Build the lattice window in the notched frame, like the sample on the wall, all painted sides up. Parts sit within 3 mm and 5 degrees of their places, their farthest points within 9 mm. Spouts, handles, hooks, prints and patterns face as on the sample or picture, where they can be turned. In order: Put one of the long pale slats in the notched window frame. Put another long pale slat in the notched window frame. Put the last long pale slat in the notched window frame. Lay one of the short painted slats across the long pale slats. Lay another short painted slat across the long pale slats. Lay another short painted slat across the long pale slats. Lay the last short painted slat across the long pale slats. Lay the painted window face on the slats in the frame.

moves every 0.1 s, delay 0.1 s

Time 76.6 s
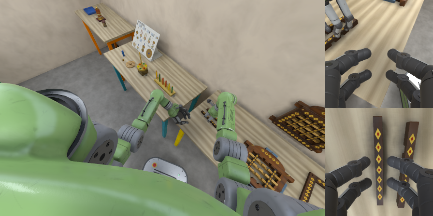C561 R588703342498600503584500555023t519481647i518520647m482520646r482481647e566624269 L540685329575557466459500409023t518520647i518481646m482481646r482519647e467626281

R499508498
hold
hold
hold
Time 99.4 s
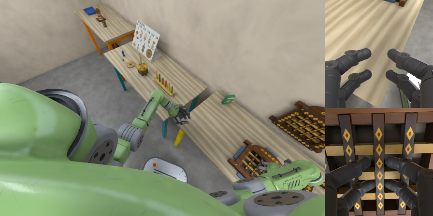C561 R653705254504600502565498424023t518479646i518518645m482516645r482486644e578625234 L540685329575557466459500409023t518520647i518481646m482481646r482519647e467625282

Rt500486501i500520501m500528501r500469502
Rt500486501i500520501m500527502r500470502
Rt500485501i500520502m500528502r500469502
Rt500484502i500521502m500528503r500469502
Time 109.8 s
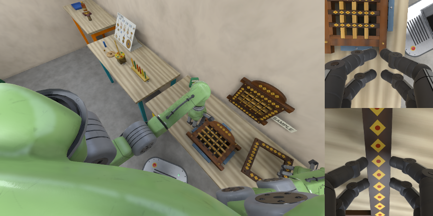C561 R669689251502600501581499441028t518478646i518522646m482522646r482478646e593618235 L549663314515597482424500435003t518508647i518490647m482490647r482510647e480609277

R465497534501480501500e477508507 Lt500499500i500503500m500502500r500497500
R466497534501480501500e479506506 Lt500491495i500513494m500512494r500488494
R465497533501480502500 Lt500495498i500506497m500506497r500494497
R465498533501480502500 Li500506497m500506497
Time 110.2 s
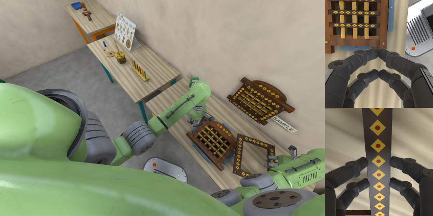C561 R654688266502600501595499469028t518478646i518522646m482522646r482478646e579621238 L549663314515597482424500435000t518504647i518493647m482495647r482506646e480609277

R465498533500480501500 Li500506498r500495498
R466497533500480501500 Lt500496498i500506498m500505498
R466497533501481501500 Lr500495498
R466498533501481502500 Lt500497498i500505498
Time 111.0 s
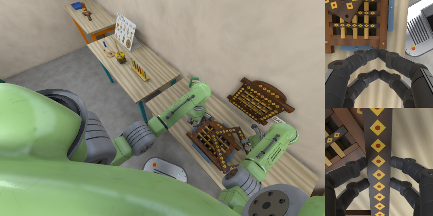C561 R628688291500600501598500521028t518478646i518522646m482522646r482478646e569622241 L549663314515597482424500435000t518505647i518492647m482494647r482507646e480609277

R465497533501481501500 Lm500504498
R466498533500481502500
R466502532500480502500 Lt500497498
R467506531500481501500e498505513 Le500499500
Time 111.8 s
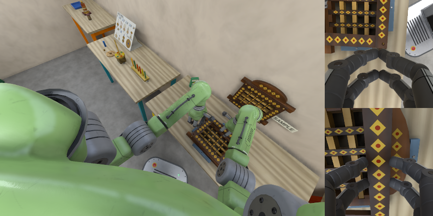C561 R603693315499600500576501565028t518478646i518522646m482522646r482478646e565624248 L550662314515597482424500435000t518505646i518493647m482494647r482507646e480608277

Lt500497499
R500498499500500501500
hold
hold
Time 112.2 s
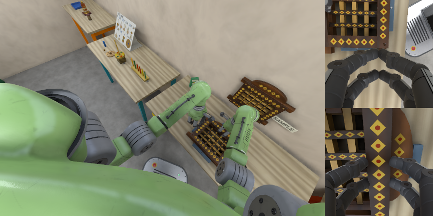C561 R603694315498600501575501566028t518478646i518522646m482522646r482478646e565624248 L549662314515597482424500435000t518505646i518493646m482494646r482507646e480608277

R500500500499500501500
R501501500498500502500
R501502499t500530485i500459478 Lr500497498
R500503499 Lt500498498
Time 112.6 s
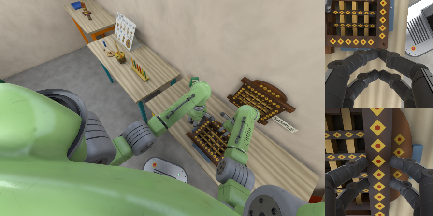C561 R603694315497600500576502566028t518478646i518522646m482522646r482478646e565624249 L550662314515597482424500435000t518505646i518493646m482494646r482507646e480608277

R499503499
R499502499 Lm500503498
R499502499
R499502499 Lt500497499
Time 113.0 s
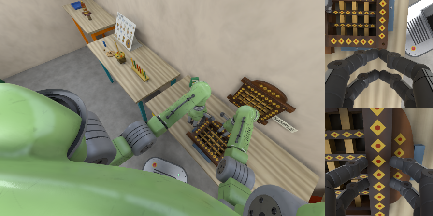C561 R603696315497600499576503565028t518478646i518522646m482522646r482478646e566625250 L549662314515597482424500435000t518506646i518493646m482495646r482507646e480608277

R499503499
R499503499
R499503499
R499503499
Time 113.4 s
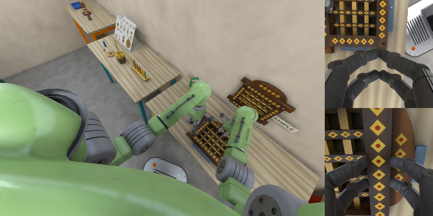C561 R603698315497600499575503566028t518478646i518522646m482522646r482478646e566625250 L549662314515597482424500435000t518506646i518493646m482494646r482507645e480608277

R499504499
R499503499
hold
R499501499
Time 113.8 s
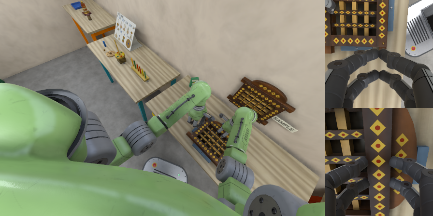C561 R604700315497600499576503566028t518478646i518522646m482522646r482478646e566626250 L550662314515597482424500435000t518506646i518493646m482494646r482507645e480608277

hold
hold
R499500500500500500500t500524490i500468486m500467485r500533485 Li500503499
Rt500508498i500488497m500488497r500512497
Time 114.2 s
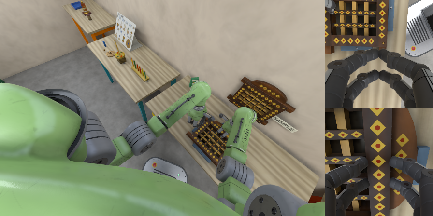C561 R604700315497600499575503566028t518478646i518522646m482522646r482478646e566626250 L550662314515597482424500435000t518506646i518493646m482494646r482507645e480608277

Rt500499500i500500501m500500501r500500501
R499501499t500499500i500501500m500501500r500499500 Li500503498
Rt500499499i500501499m500501499r500499499
Rt500499499i500502499m500502499r500499499
Rt500495500i500505500m500506500r500495500 Lt500498499i500503499
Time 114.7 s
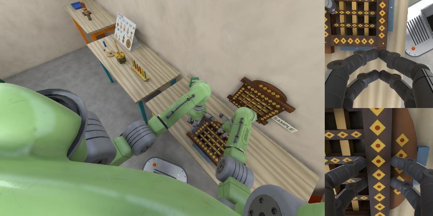C561 R604700315497600499575503566033t518475646i518525646m482525646r482475646e566626250 L550662314515597482424500435000t518506646i518493646m482494646r482507645e480608277

Rt500493500i500507500m500507500r500493500
Rt500495501i500505501m500505501
Rr500495501
Rr500499500
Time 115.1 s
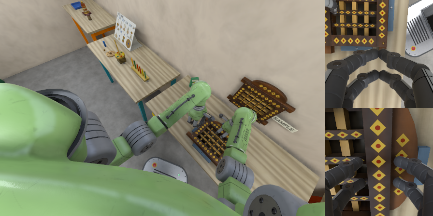C561 R603700315497600499575503566046t518469646i518531646m482531646r482469646e566626250 L550662314515597482424500435000t518506646i518492646m482494646r482507645e480608277

hold
hold
R501487494e499491496 L506513497501500500500
R503476487502500501500e497489488 L513528494502500501500
R507474472505500503500r500500501e492494475 L519542492502500502500
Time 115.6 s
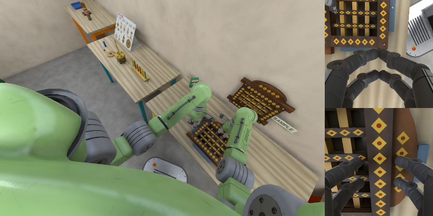C561 R604697313496600500576503566047t518469647i518531647m482531647r482469646e566625248 L552668313515597483424500435000t518506646i518492646m482494646r482507645e482611277

R510483457507500504500 L522550491503500502500t500497499
R513491451508500504500 L523552491503499501500
R512500454507500504500 L520549491503499501500
R508510466505500503500 L513541494
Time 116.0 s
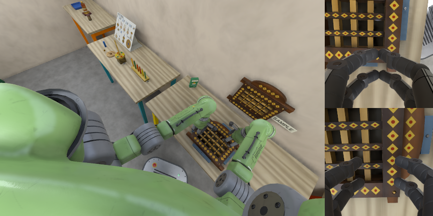C561 R609692296490599511575500566047t518469647i518531647m482531647r482469647e560625235 L561688311511598485424499435000t518505646i518492646m482494646r482507645e489617279

R504515481503500502500 L506532497
R501514493 L502520499501500499500
R500510498 L500512500
R499507499 L499508499
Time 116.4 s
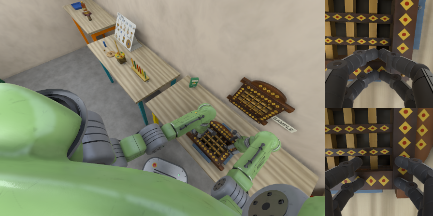C561 R610697291488598514575500566047t518469647i518531647m482531647r482468647e559626233 L563697310511598486424500435000t518505646i518492646m482494646r482507645e491620279

R498510499 L499507499
R498511499 L499509498
R498513499r500502501 L499511499t500498499
L499511499
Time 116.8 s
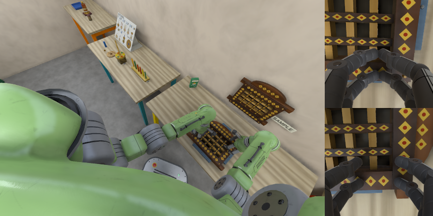C561 R612698292490599513576499566047t518469647i518531647m482532646r482468645e561627235 L565698311512599488424501435000t518505646i518492646m482495645r482507644e493621281

hold
hold
Rr500502502
R498507499m500499501 L498505498t500501499i500501499m500500501r500499501
R498497499 L498496498t500512501i500489501m500488503r500511503
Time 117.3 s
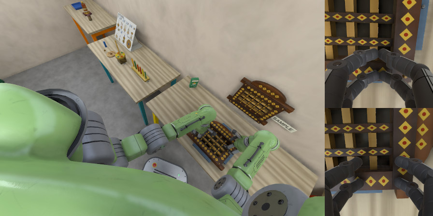C561 R612698292490599513576499565047t518469647i518531647m482532646r482468645e561627235 L565698311512599488424501435000t518505646i518492646m482494644r482507644e493621280

R502485500502500502500m500498501r500502502 L498483496t500525501i500477501m500475502r500524502
R508471501505500504500m500498500 L497470491t500526501i500475501m500472502r500527502
R514465501509500507500r500499500 L493463483m500481500r500518500
R517470500511500509500m500500499r500499499 L488465475t500506500
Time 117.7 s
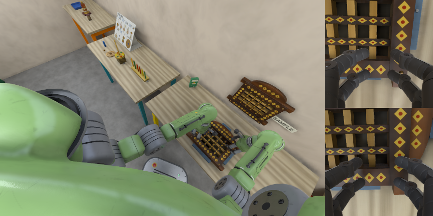C561 R612690292486598517576500566047t518469647i518531647m482531647r482470648e561623233 L562690307512598487424500434045t518531647i518471647m482470647r482530647e487618276

R521477502512500509500 L487468470m500498500r500502500
R522482503511500509500m500501500 L488472470
R520485503510500509500 L490476472i500501500m500501500
R516488502509500507500 L491481477
